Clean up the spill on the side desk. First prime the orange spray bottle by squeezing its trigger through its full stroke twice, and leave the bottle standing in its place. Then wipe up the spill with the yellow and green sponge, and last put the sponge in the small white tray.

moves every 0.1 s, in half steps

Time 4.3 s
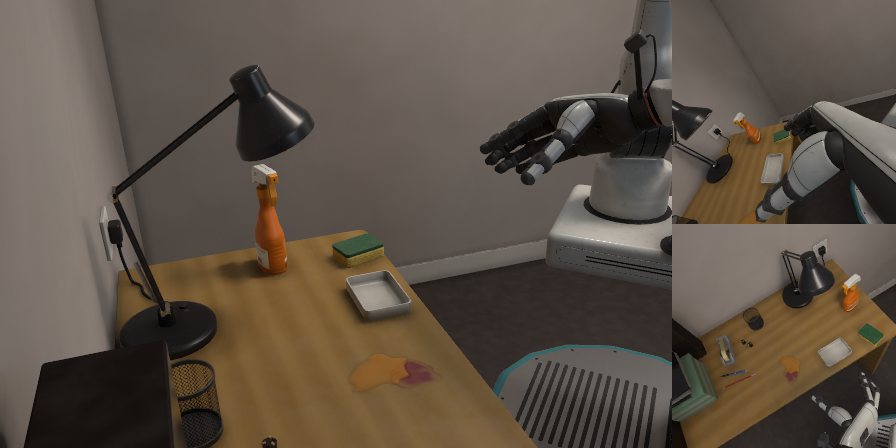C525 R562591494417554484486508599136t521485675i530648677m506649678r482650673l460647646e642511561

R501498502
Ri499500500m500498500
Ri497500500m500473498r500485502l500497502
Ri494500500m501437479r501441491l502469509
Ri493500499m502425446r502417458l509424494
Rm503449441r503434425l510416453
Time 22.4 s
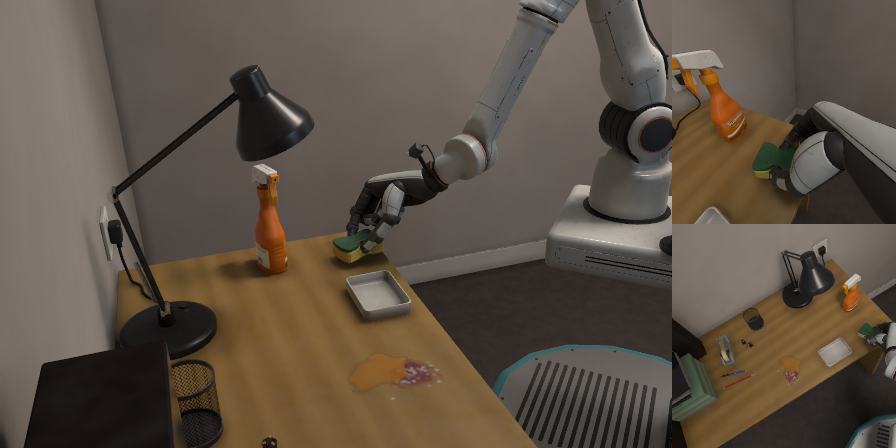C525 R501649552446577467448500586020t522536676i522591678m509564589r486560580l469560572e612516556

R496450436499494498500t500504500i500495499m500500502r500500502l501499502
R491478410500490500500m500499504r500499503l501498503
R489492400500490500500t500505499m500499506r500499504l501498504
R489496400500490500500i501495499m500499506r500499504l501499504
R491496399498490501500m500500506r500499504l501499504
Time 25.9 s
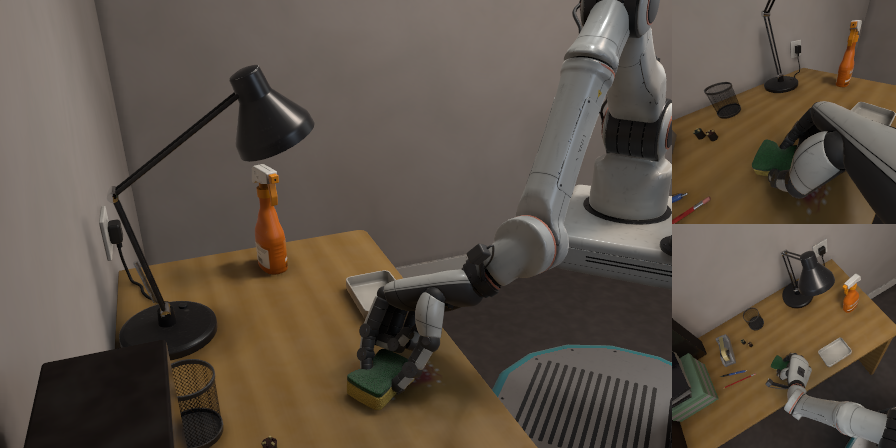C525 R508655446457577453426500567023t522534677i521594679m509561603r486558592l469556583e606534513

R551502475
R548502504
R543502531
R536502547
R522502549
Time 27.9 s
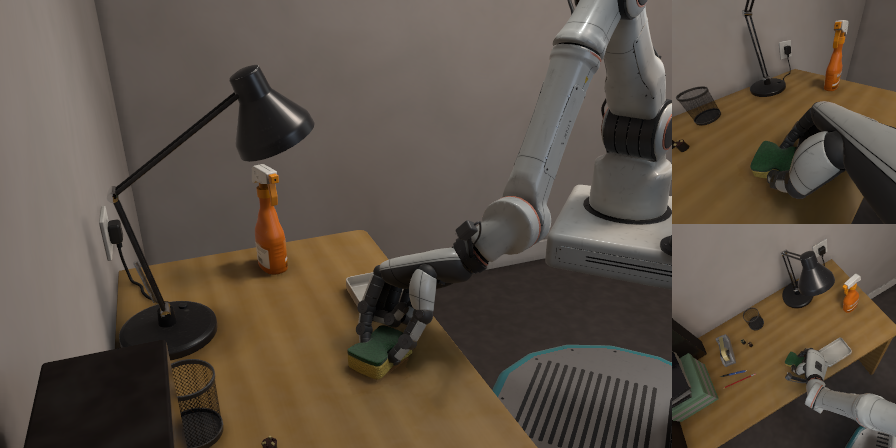C525 R506655465459578452425501566024t523531677i521592679m509561603r486558591l470556582e605528523

R472446534
R467438538
R463452539
R475474526
R491490512
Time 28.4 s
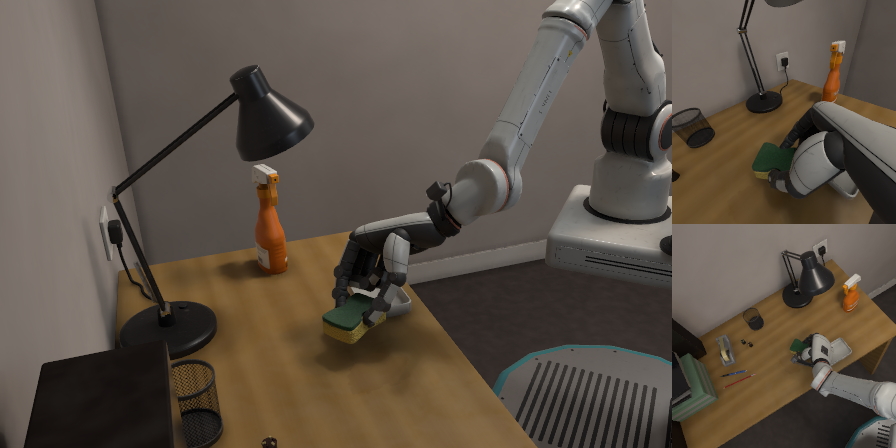C525 R497644474459578453425501566024t522532677i521593679m509561603r486558591l470556582e607524531

R501496502501502502500
Rr500500501
hold
Rl500500501
hold
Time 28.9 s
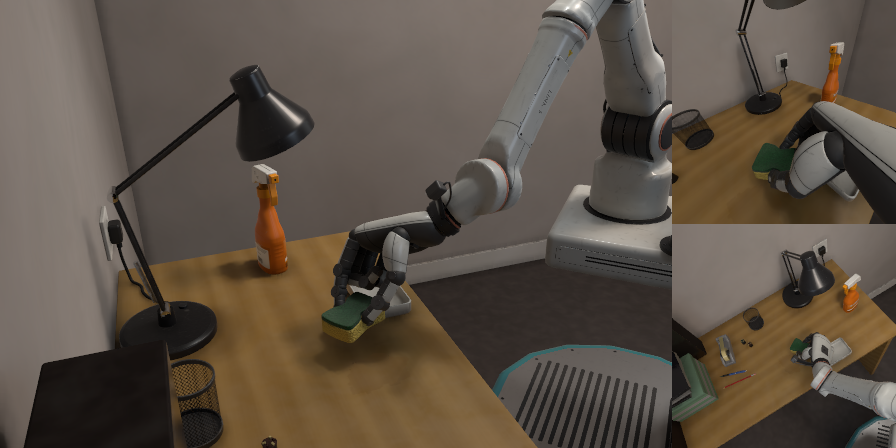C525 R497643475458578453426500567024t522532677i521593679m509561603r486558592l470556583e607524531

R502500499
hold
hold
hold
R508516482
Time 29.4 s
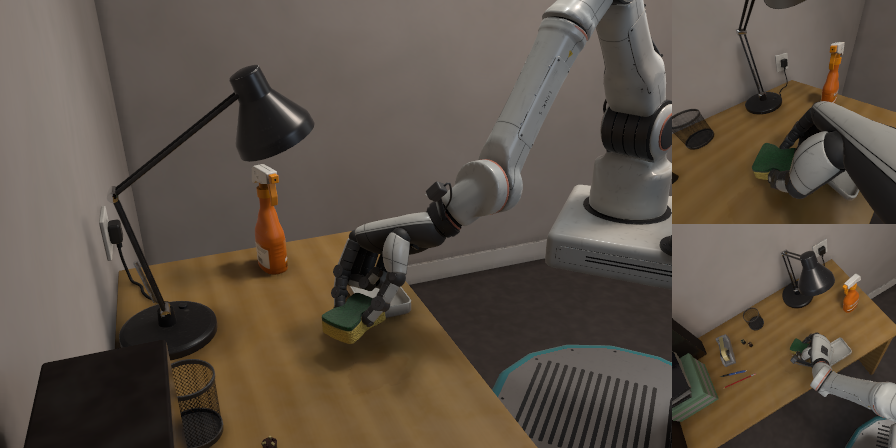C525 R497644474458578453426500567024t522532677i521593679m509561603r486558592l470556583e607524531

R515534465
R518544462
R515538471
R512532481
R511526490
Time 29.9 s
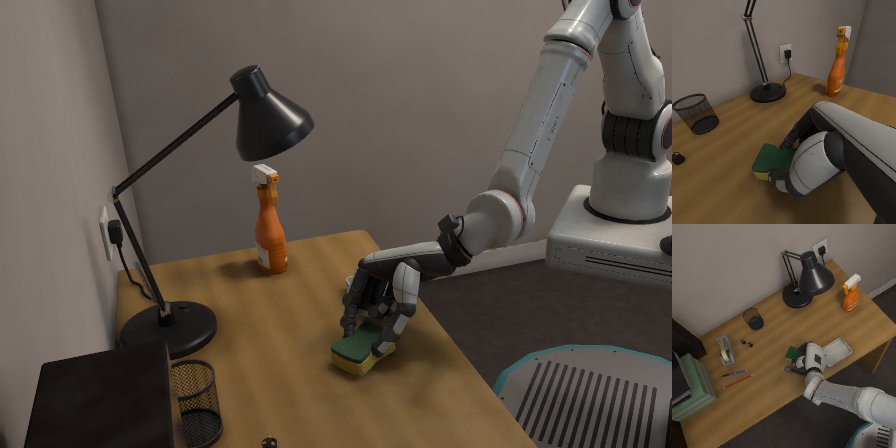C525 R501654466457578453426500567024t522532677i521593679m509561603r486558592l470556583e604529523

R522516484
R535508473
R543504465
R541504466
R530502476499498498500
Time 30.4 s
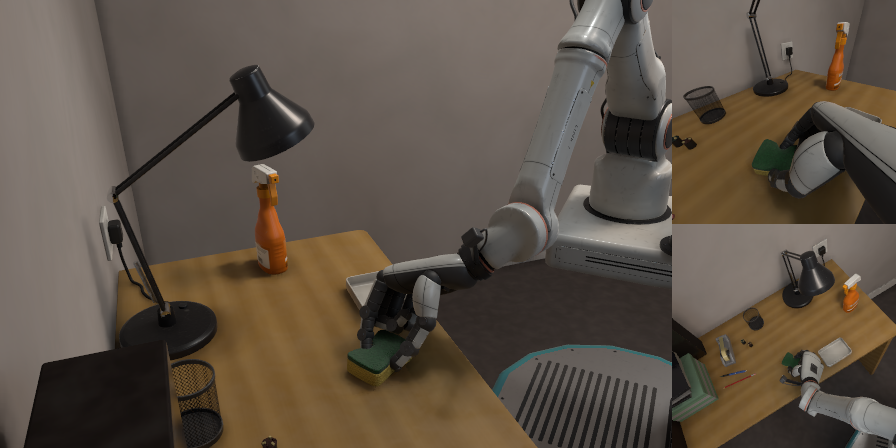C525 R508655459457577453426499567023t522533677i521594679m509561603r486558592l470556583e606530519

hold
R490502512
R472504529
R465502538
R463496539
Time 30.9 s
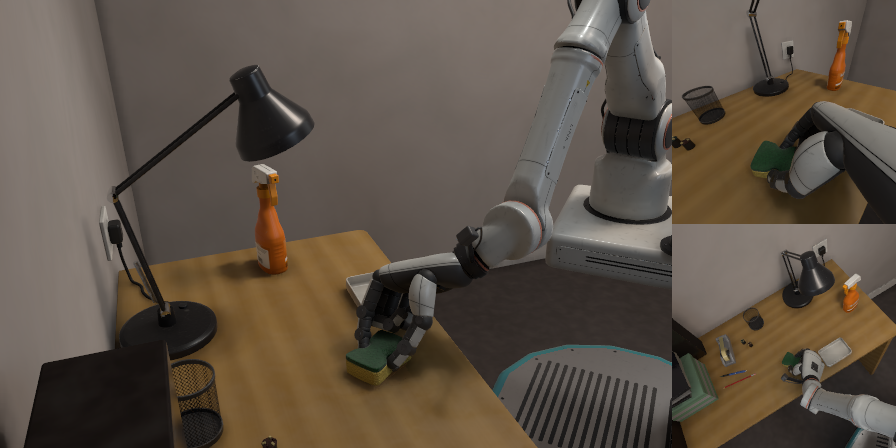C525 R505656462458577453425500566024t523531677i521592679m509561603r486558592l470556583e605530521

R466472536t499507499r500500499l500500499
R471446532m500501499
R468440535
R462454537
R472472527
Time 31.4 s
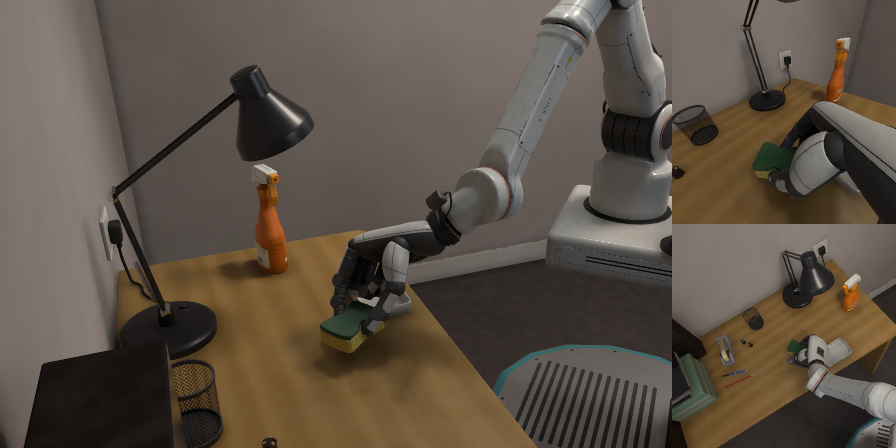C525 R496645471458578453425500566024t521532677i521593679m509562602r486558591l469556582e605525529

hold
Rm500500501
hold
R503498503500500500500
R505490519504488494500
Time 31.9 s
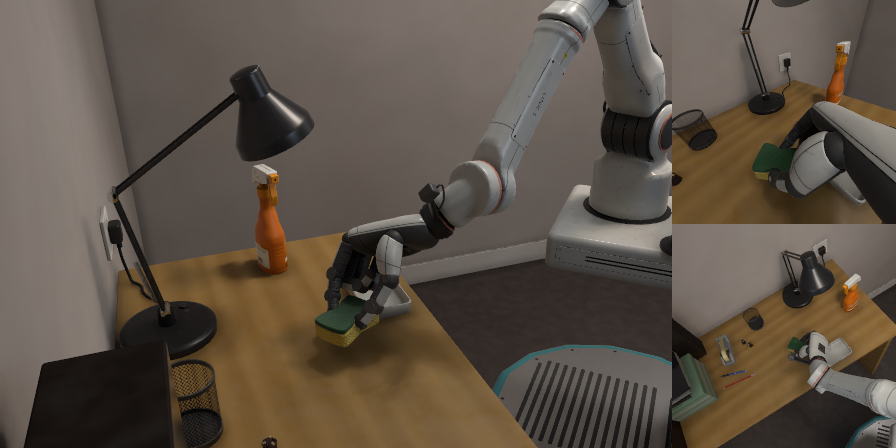C525 R494644472458578453425500566024t521532677i521593679m509562602r486558591l469556582e605525530

R507482536507476489500
R508480546506468487500t500505500
R511484543506466487500m500500501r500500501l501500501
R511486543505468490500
R511490543504468494500t500506499
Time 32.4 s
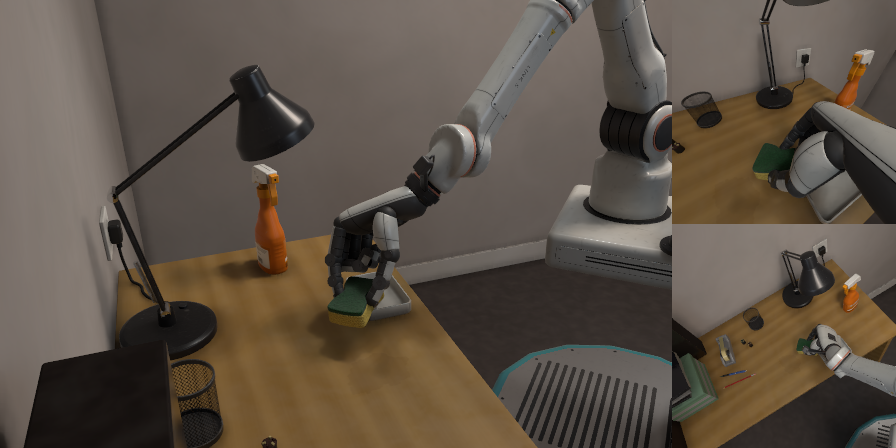C525 R498640482481584449410505543024t521532678i521593679m509562603r486558592l470556583e610519542

R511492543504466494500
R514496544504466494500
R511498543501466497500
R511502543502466499500
R511504541499466503500
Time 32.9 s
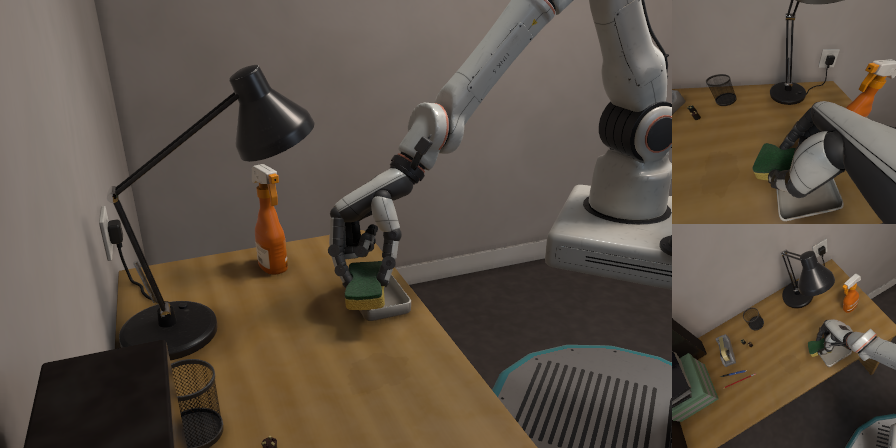C525 R502640494500586449401507512024t521532677i521593679m509562603r486558592l470556583e610518550

R513506542499466503500
R513510542497466503500
R515512541495466504500
R515516541494468506500
R512516540494470506500
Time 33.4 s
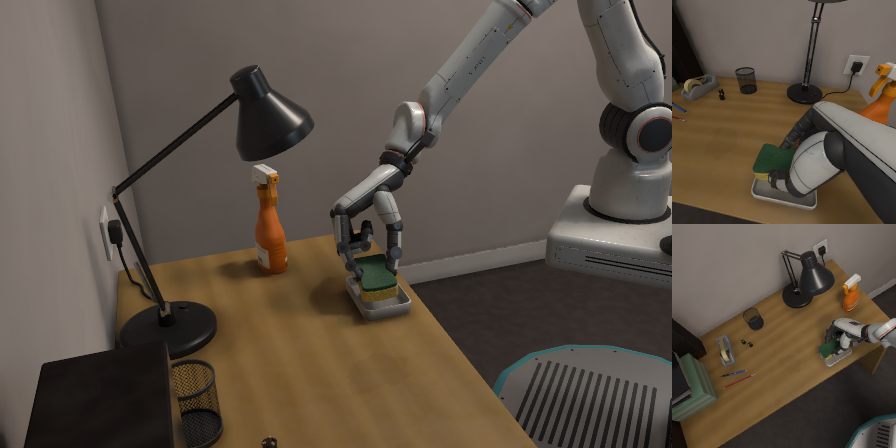C525 R506643505512585448402502480024t521532677i521593679m509562603r486558592l470556583e604520557

R509510524495482504500
R503502509
hold
hold
R502518499
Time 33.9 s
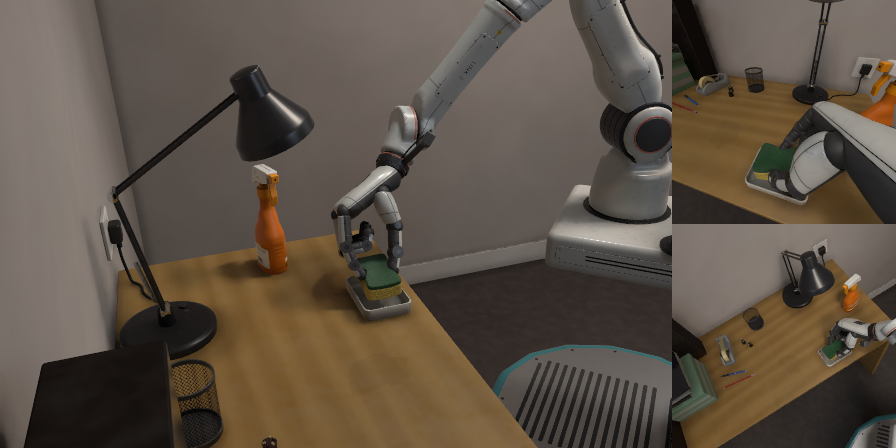C525 R507644508515584448404500472024t521532677i521593679m509562603r486558592l470556583e601521559

R502536499t500501499i500501499
R502534499t500493500i500512500m500500502r500500501l500500501
R500516500t500489499i500518499
R503504501500500500500t501491499i501515499
R503500501t501491499i500513499
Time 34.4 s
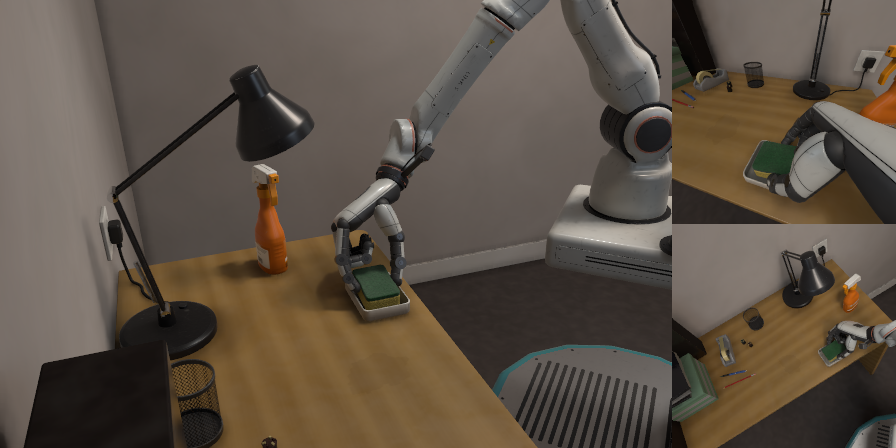C525 R507650508515584448404500472040t521524676i522609678m509562605r486558593l470556584e597523558

hold
Rt500499500i499500500
hold
hold
R501458504t499495500i500505500
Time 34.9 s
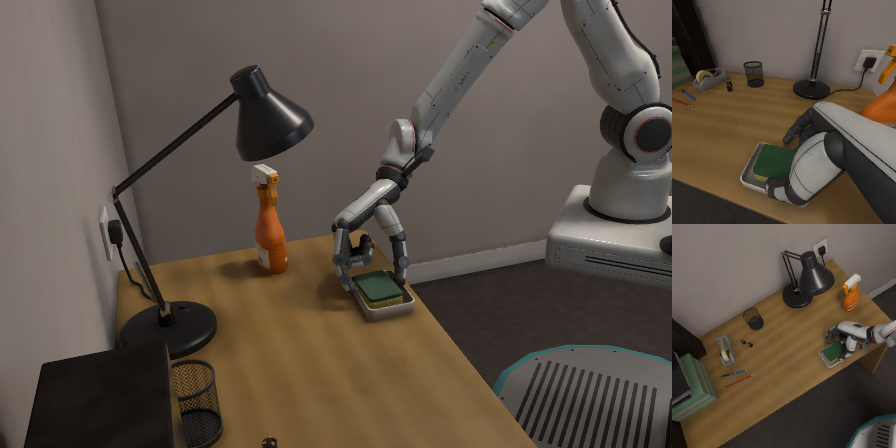C525 R507651508515584448404500472047t522519676i521614678m509562605r486558593l470556584e597523558

R500418506497500499500t500489500i501511500
R497400514496500499500t500484500i501515500
R496406518493500498500t500484500i500515500
R495406521490498497500
R495412521492498496500
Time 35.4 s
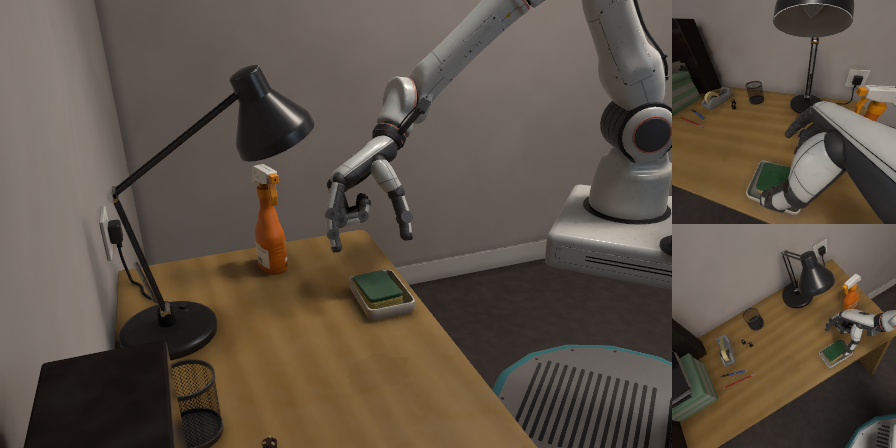C525 R506627511516581443404500472078t521499676i521634678m509562605r486558593l470556584e609517561

R497446514
hold
R503498501
hold
hold
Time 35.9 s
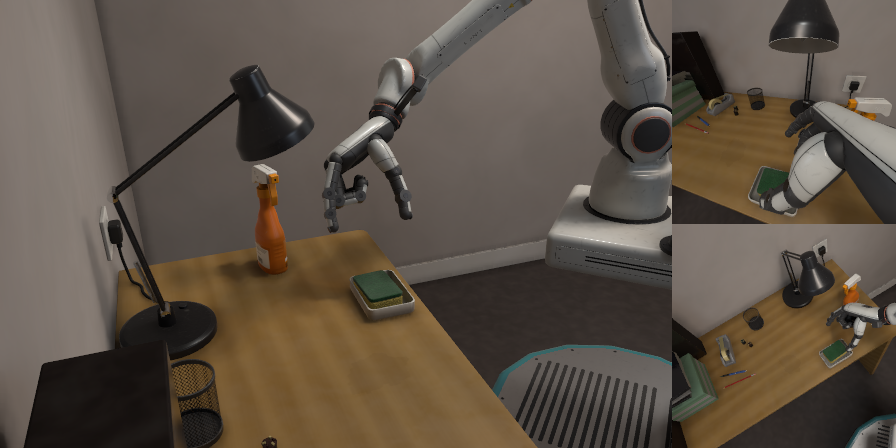C525 R505620512517580442404500472079t521498676i521635678m509562605r486558593l470556584e612516561

hold
hold
hold
hold
hold
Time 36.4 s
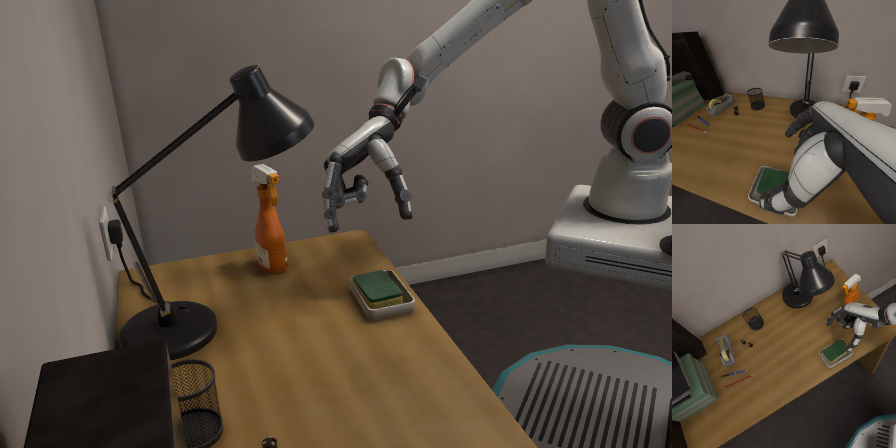C525 R505620512517580442404500472079t521498676i521635678m509562605r486558593l470556584e612516561

hold
hold
hold
hold
hold
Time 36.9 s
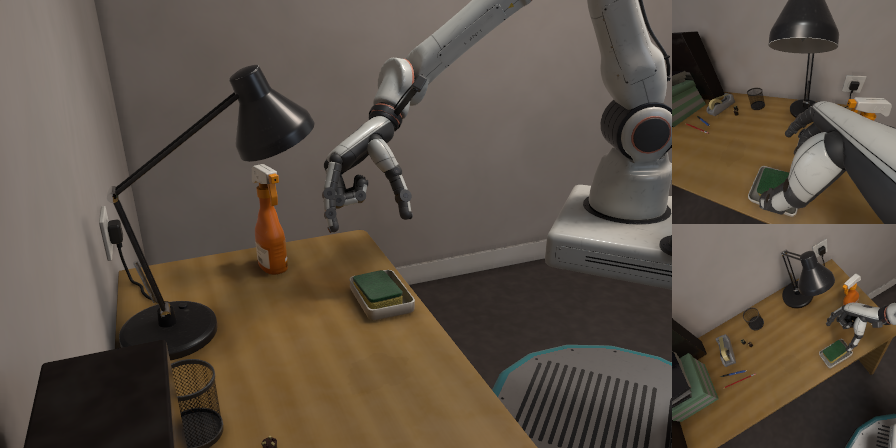C525 R505620512517580442404500472079t521498676i521635678m509562605r486558593l470556584e612516561

hold
hold
hold
hold
hold
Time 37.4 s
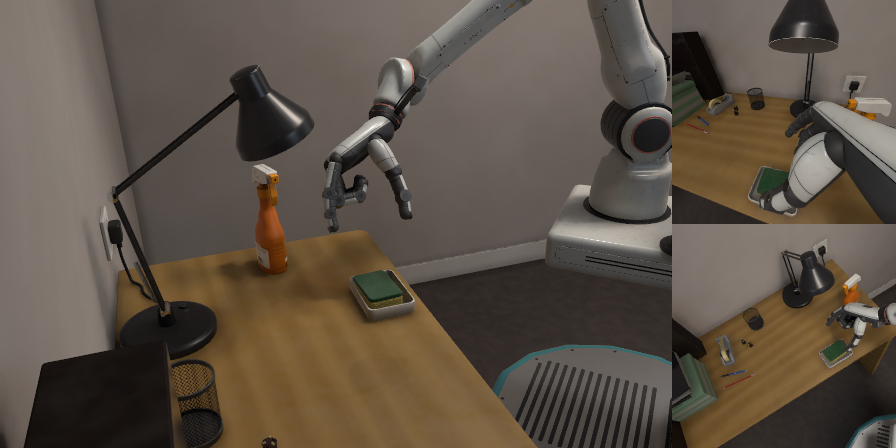C525 R505620512517580442404500472079t521498676i521635678m509562605r486558593l470556584e612516561

done
